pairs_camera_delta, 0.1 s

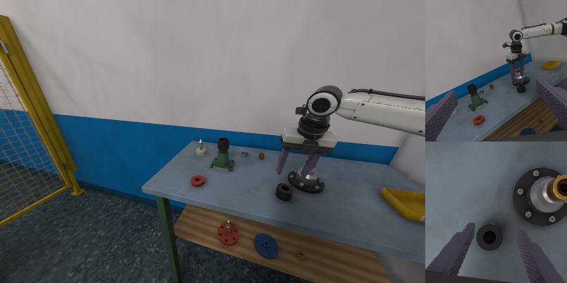R 277 107 499, 3 79 61, 97 12 -21, 69. L -241 43 122, 76 -20 62, 64 43 -64, 128. Camera 398, 0 -92 -40

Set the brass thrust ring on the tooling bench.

R: position x=+23 y=-27 z=+3 rotation rx=+8.0 ry=-1.2 rz=-2.2 grip=-4 | L: position x=+0 y=+0 z=+0 rotation rx=+0.0 ry=-0.1 rz=+0.0
